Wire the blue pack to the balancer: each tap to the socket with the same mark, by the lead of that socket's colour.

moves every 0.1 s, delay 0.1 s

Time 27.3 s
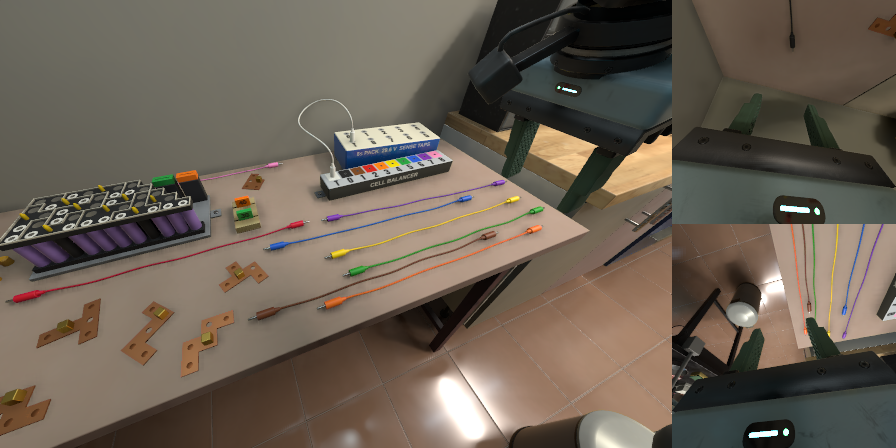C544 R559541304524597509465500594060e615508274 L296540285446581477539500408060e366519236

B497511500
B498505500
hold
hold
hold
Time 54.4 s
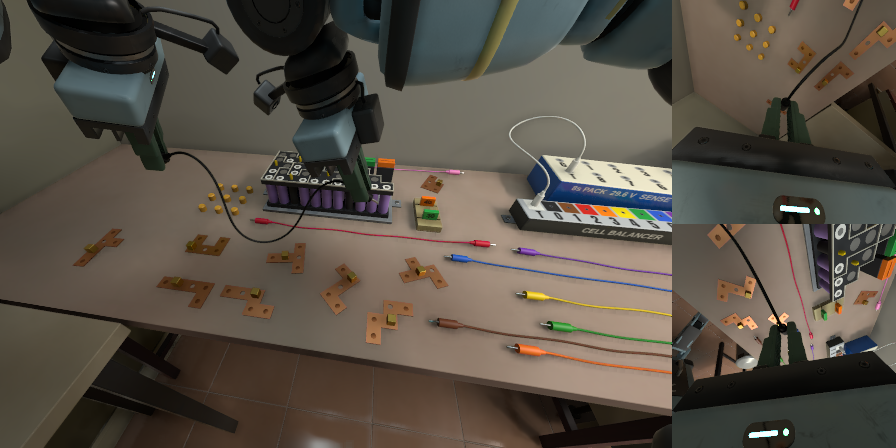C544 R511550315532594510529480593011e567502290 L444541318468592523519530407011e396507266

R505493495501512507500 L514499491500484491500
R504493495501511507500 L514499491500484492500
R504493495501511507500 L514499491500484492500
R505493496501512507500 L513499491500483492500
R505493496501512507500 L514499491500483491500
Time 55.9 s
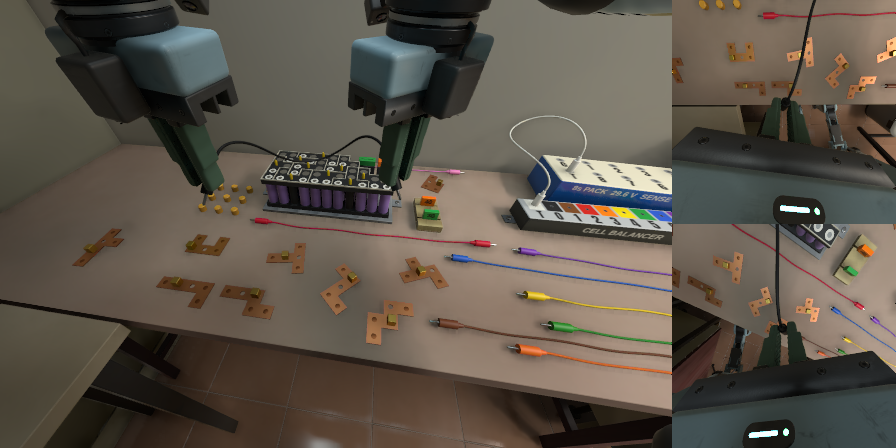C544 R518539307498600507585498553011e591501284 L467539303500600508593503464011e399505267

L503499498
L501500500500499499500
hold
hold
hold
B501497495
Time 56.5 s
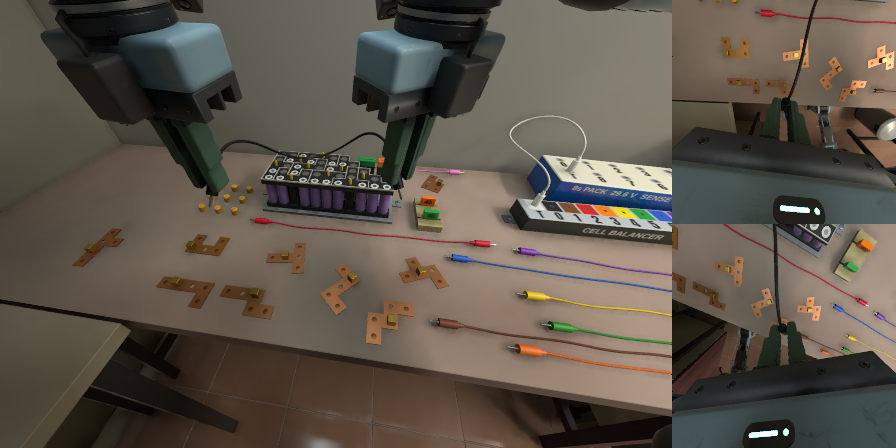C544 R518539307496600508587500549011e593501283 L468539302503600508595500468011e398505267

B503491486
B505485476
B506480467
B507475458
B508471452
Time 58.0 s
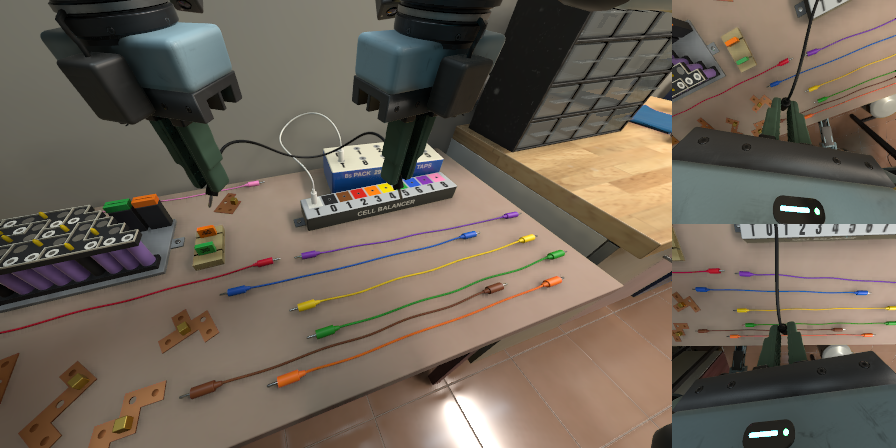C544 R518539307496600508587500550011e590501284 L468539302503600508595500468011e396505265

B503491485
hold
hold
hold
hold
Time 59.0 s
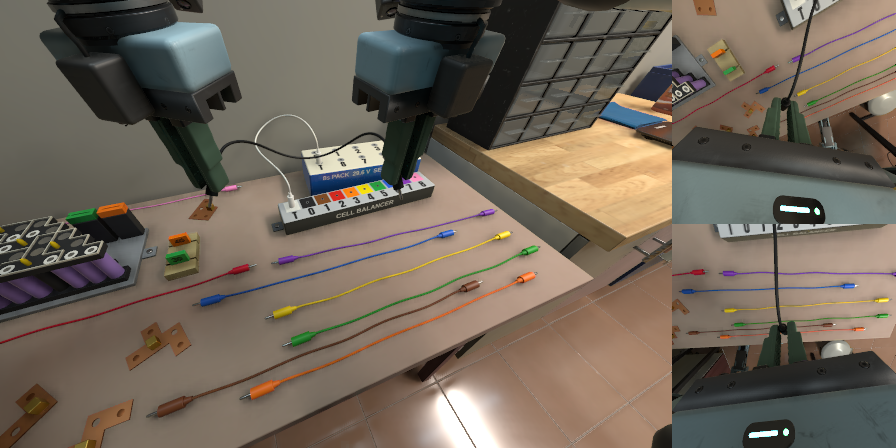C544 R518539307496600508587500550011e593501283 L468539302503600508595500468011e398505267

R492502521504496504500 L505502512506498499500
R487503533506494506500e495514510 L508503519509498498500
R483505542508492508500e493521514 L510504524511497497500
R481506546509491509500 L511504526512497497500
R481505548510492509500 L512504527512497497500
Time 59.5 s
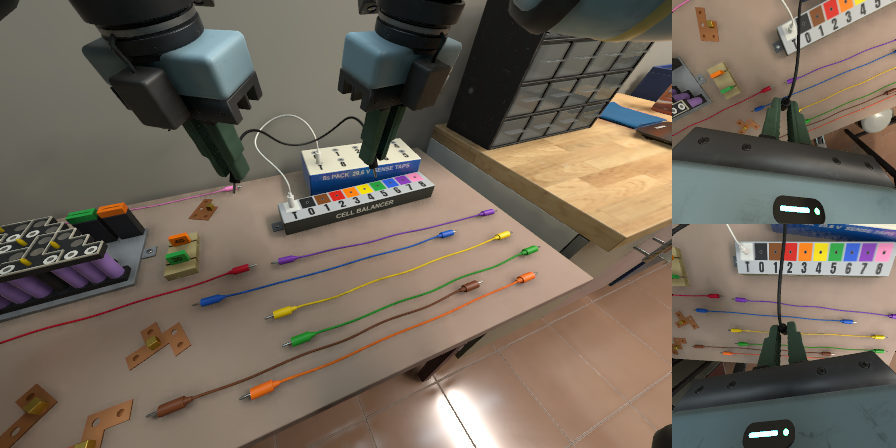C544 R512540323485597516581503559011e590506288 L472540311506597523596501472011e400506268

R481503549510492510500 L512505527513497497500
R480504549510491510500e489514509 L512506527513496497500
R480503548510491510500e488513508 L512507527513496497500
R481502548511491509500e485515509 L511508527513497497500
R481502548510491509500e481515509 L511511526513497497500
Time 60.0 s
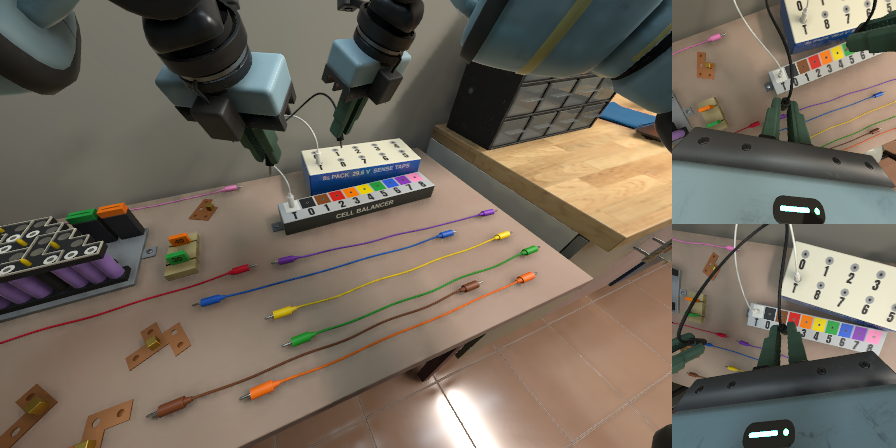C544 R502542350464589529569505572011e584515293 L478544326509589546598501479011e403508271

R480501547510492510500 L512513526512497497500
R480501548510492510500 L512515527512497497500e509508508
R481502546510491509500 L511517526512497497500e508507507
R483509540509492508500 L509523522511497498500e507514509
R486516532507495507500 L507529518509497498500e507518510
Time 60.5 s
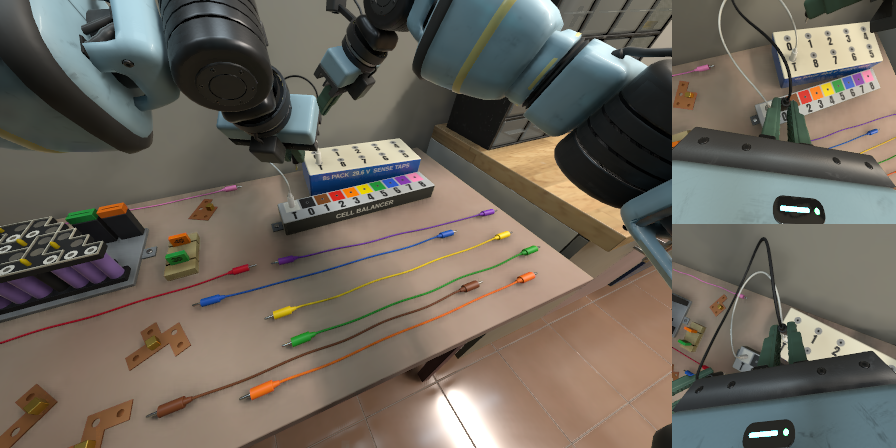C544 R492544375445576536556501583011e570524298 L485552340510575565599500485011e407512275

R491525520504497504500 L505532511e502517507
R496528508 L502531505502500499500e500515505
R499525502501500501500 L500526501
R500519500 L500520500
R500512500 L500511500
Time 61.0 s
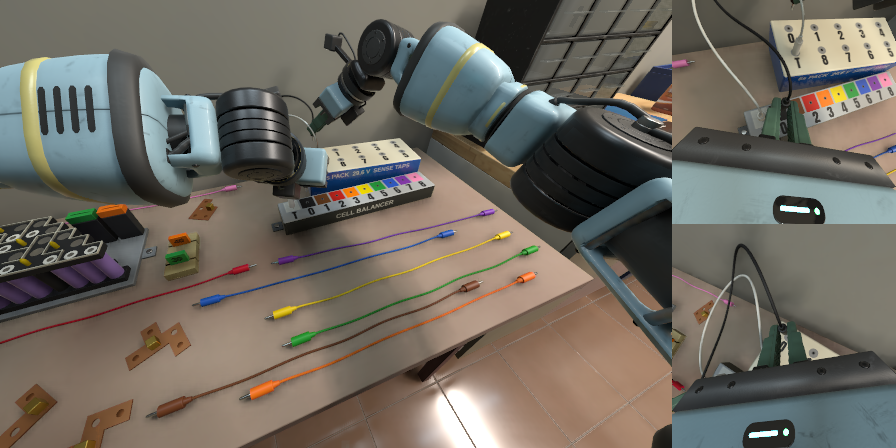C544 R489557383440571537553500585011e564533300 L486568344510571570599500487011e409521279

R500505500 L500505500
hold
hold
hold
R500505499 L499505500
R500509499 L499509500
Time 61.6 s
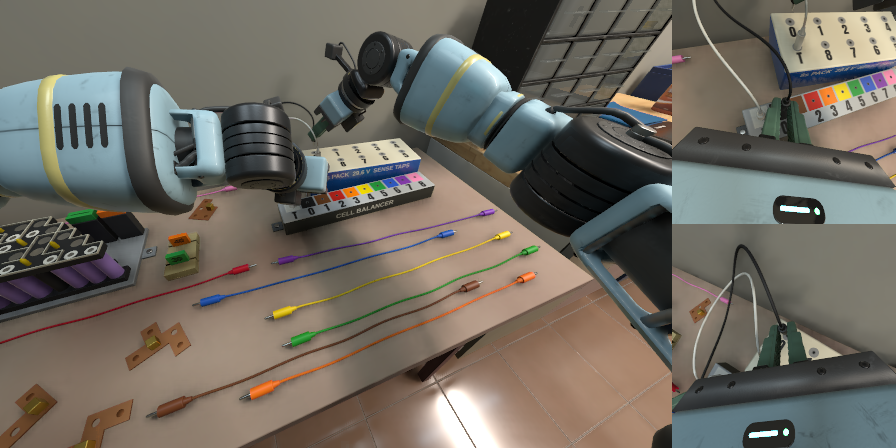C544 R489559383440571537553500585011e565535300 L486570344510571570599500487011e409523279

R500510500 L499510500
R500508500 L499508500
R500507499 L500507500
R500506500 L500507500
R500505500
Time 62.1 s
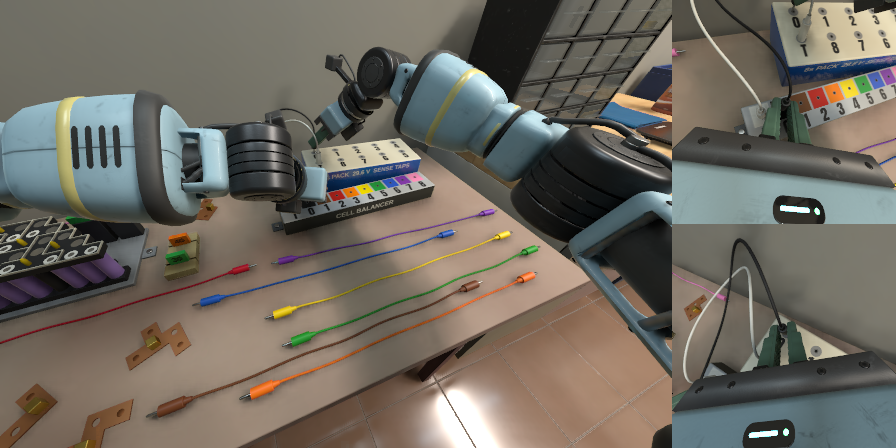C544 R489563382440570538553500585011e566538300 L486575345510571570599499487011e408526280

hold
hold
hold
R499506501 L500507500
R499510501 L500511500
R500514501 L500513500
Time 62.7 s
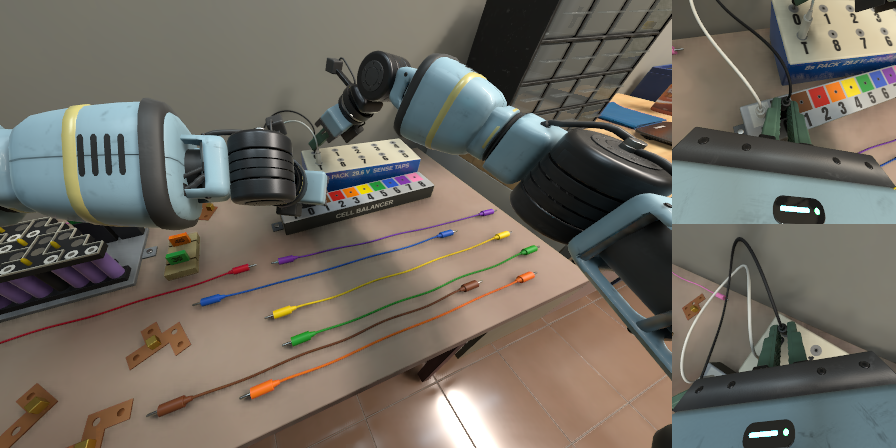C544 R489565383440570538553500585011e566538301 L486576345510570571599499487011e408527280

R500515500 L500515500e503504502
R500519500 L500518501498500501500e504503502
R500521500 L500517501
R500522500 L500517500
R500521500 L500516500
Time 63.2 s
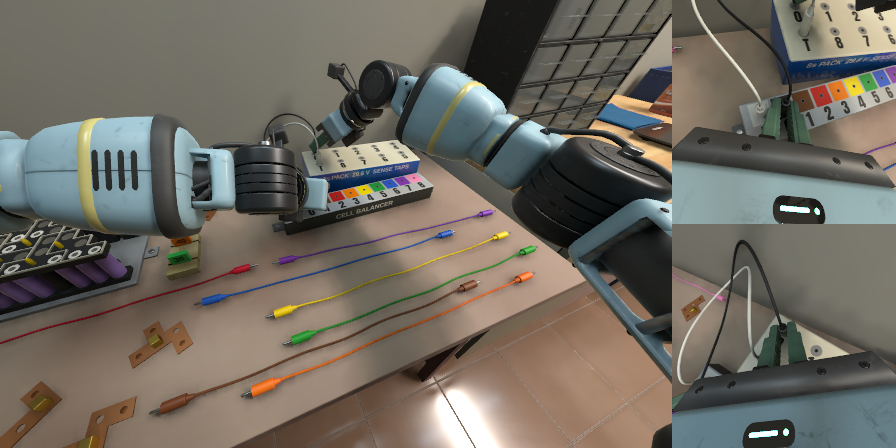C544 R489566383438568540553499585011e568541301 L486578345509568573599500487011e409528282

R500517500 L500512500
R500513500 L500508500
R500509500 L500504500
R500505500 L500500500
R501504500
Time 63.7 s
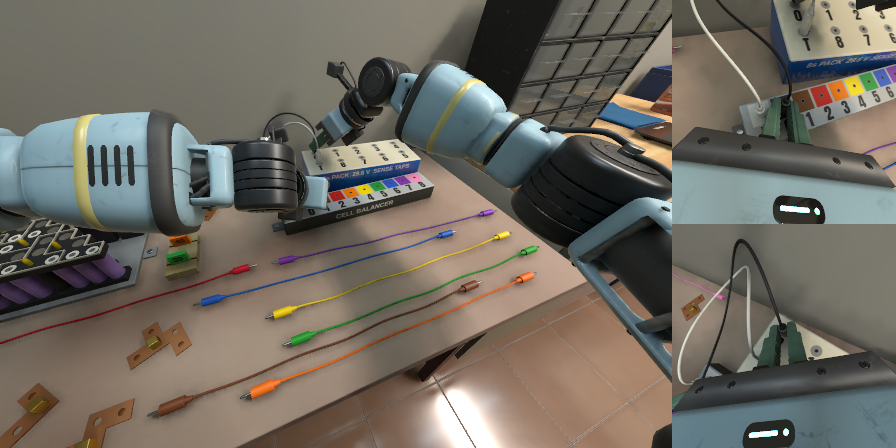C544 R489566383439569538553499585011e568540300 L486578345510570571599500487011e409527281

hold
hold
R501509500
R500515500
R500520500
R501524500
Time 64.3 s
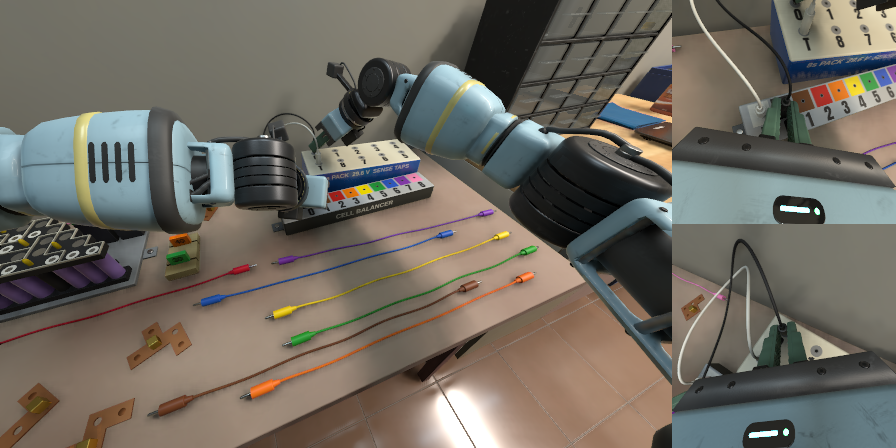C544 R489566383439569539553499585011e567540301 L486578345509570571599500487011e409527281

R501525500
R501524501
R501519501
R501514500e494497501
R501508500
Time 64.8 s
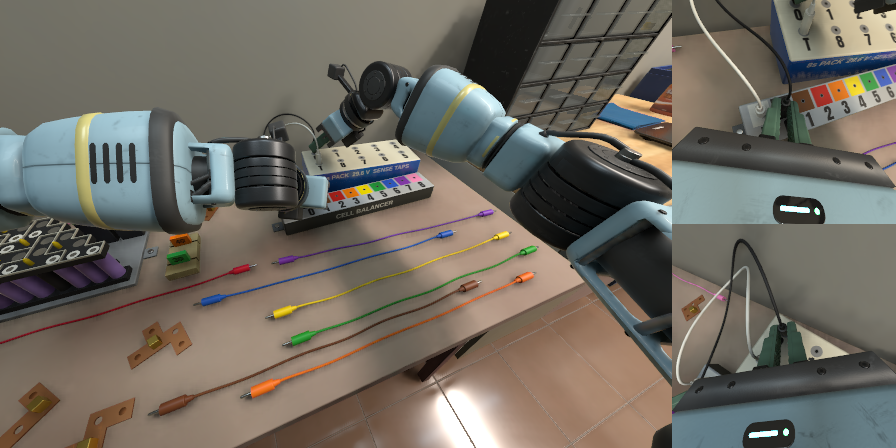C544 R489567383438568539553499585011e568541301 L486578345509570571599500487011e409527281

R501500500
R501499500
hold
hold
R501499500500500499510 L500500499500500500510
R501499500500500499509 L500500499500500500509
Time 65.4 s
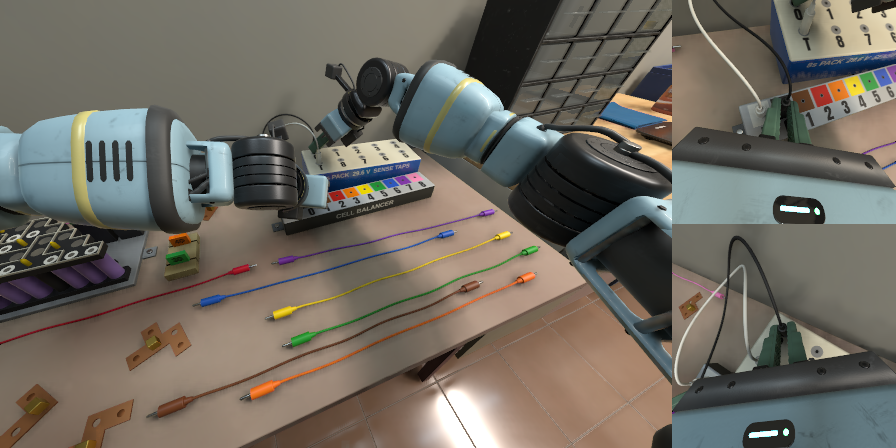C544 R489567383440570537553500585011e566539300 L486578344510570570599500487011e409527280

R501499500500500500500
R501499500
R503495498 L499495497
R509487495 L498487490
R515480490500499499500 L497479483499500501500
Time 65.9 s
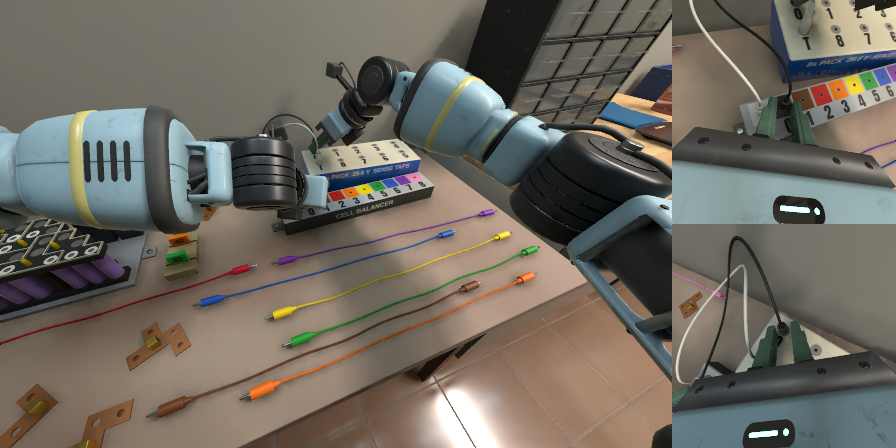C544 R489566382440571537553500585020e567539300 L486577344510570570599500487020e408527280

R519476485499498497500 L497473477497502502500e492479491
R521476480499497493500 L494471474494504504500e491474488
R522479475499494489500 L491470473491506507500
R522484472498493486500 L490471472489508509500
R522485471498492485500e513477493 L490472472488510510500e497488493
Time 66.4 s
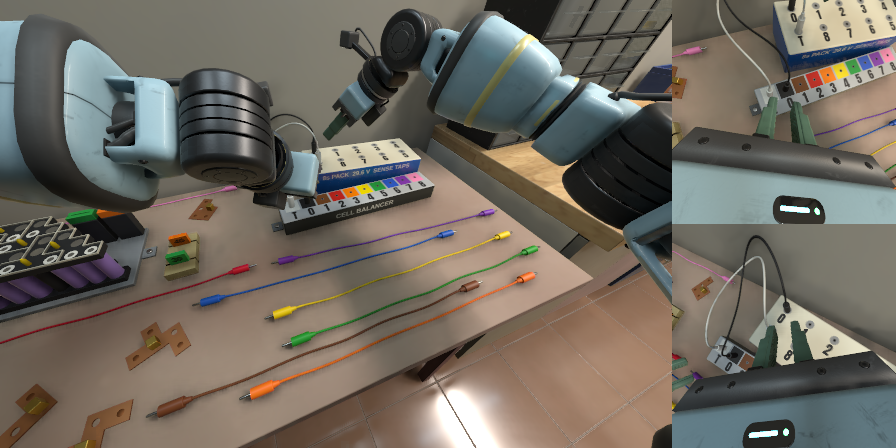C544 R500554373445577534548495588020e579531298 L483562331509577564598505481020e404515275

R521487471498492485500 L490475472487510510500e496481489
R521489471498492484500 L489479472487509510500e498481490
R522491471498492484540 L489482473488509510540e499491495
R522494472498492485500 L489488473487509509500e500495497
R522498472498492485500 L489492473487509510500e500493496
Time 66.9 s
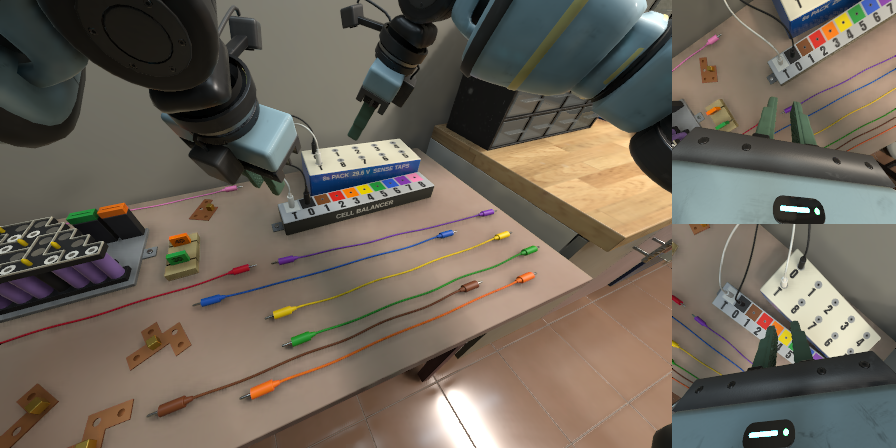C544 R512547357466591525532486594025e585520295 L477549316503590544591516461021e402507270

R521501471498492484500 L490496473488509510500e502493497
R522502471498492484500 L490500473488509510500
R521505472498492485500 L490504473487509510500
R521507472498492485500 L490507473487509510500
R521508472498492485500 L490508474488509510500
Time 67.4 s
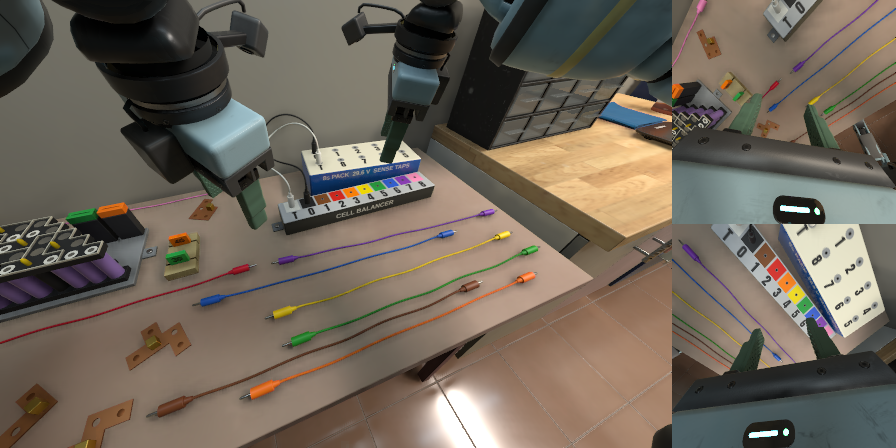C544 R524547341490598519513483598060e591515291 L471547301491597522579520442060e402504269

R522507471498492485500 L489508473488509510500
R522507471498492485500e508493494 L489508473488509510500
R521507472498492485500e507493494 L489508474488509509500
R521507471498492484500e507493494 L489508474487509509500
R520508471498493484500 L490508473487509510500
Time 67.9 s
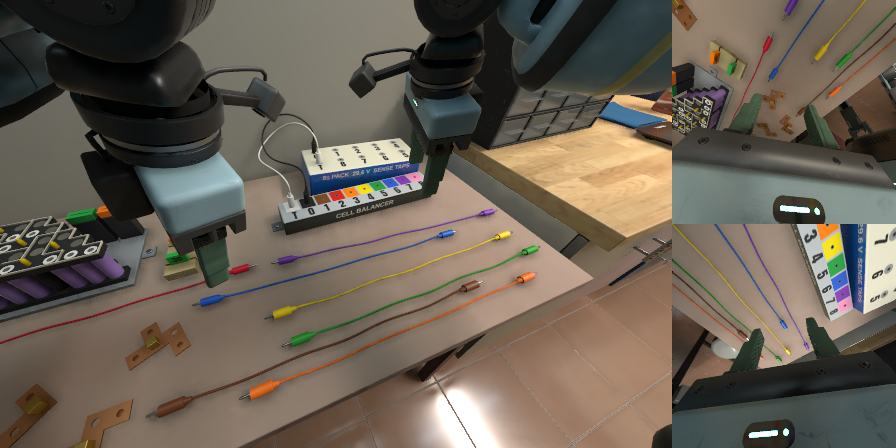C544 R535551325516597516492485599060e597512288 L465551286476597503563518424060e403505270

R521509472499493485500 L491510473488509510500e506501504
R521514472498492485500 L490514474488509510500e506503505
R521519471498492485500e503491494 L490519474488509510500e507504506
R520525473498493485500e501492495 L491525475488509509500e509500505
R519529475498494486500 L491530477489508508500e510504506
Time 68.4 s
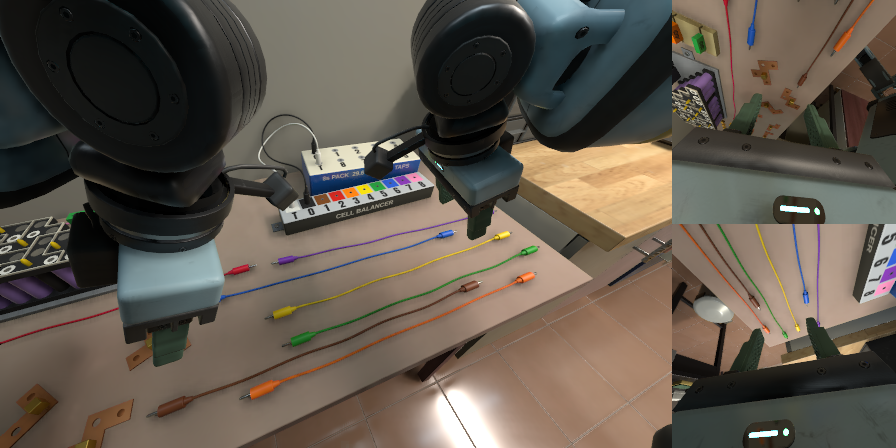C544 R547559309541589518474492596060e600509285 L460559271457589487546509412060e406507272

R515528479499494489500 L493528481491506507500e509510509
R510521486499496493500e497503503 L495521487494504505500e507511508
R506513491499498496500e496496500 L497513493496503503500
R502506496e496493498 L499506497
Re497494498 L500502499
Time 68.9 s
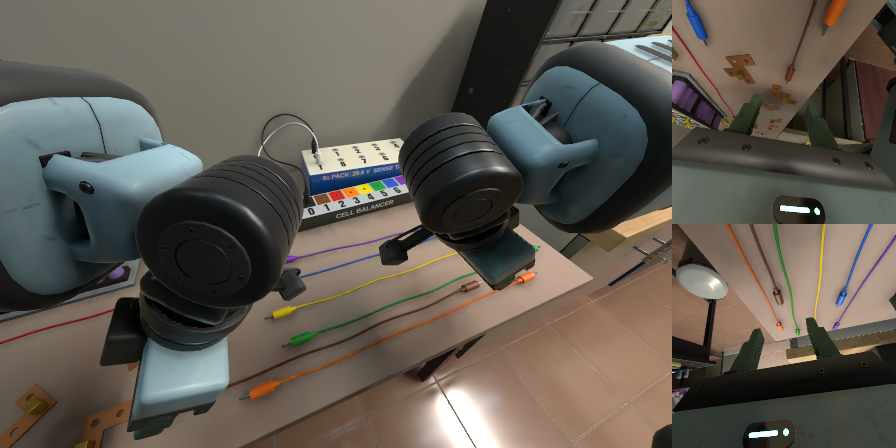C544 R554571299555581521465500594060e599510286 L456571262445581479535500406060e411511276

L500501500
R500500501500500500500
hold
hold
R501506501501500497460 L498506499499500503460e505495500
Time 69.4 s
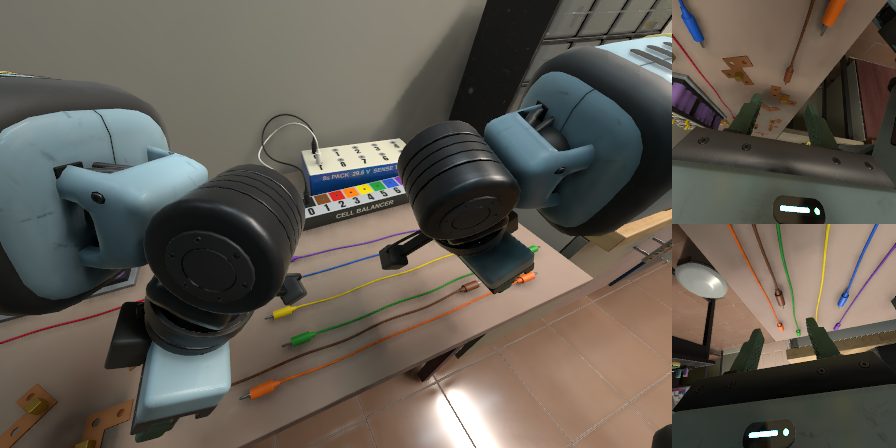C544 R554572299555581521465500594060e598508285 L456572262445581479535500406060e411511276

R503512501502499494500 L496513498498500506500e512492501
R504518502503499492500 L495520497497499508500e515502506
R505521503504499491500e480502509 L494524497496499509500e516511510
R504523502503499493500e479498507 L495525498497500507500e515508508
R501521501501500496500e486502506 L498522499e514500504
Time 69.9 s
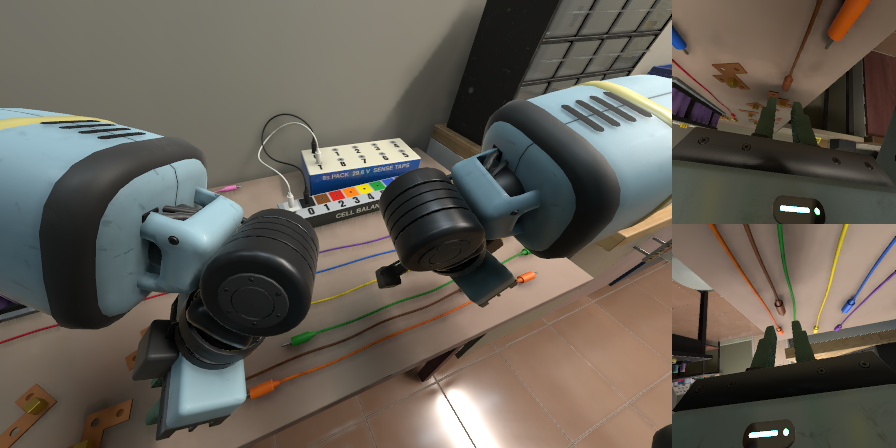C544 R556579300564573525464500593020e592510289 L454580261436573475536500407020e417512279

R500515500500500499500e493506505 L500516499500500501500e509501502
R500510500 L500510500
R500505500 L500505500
hold
hold
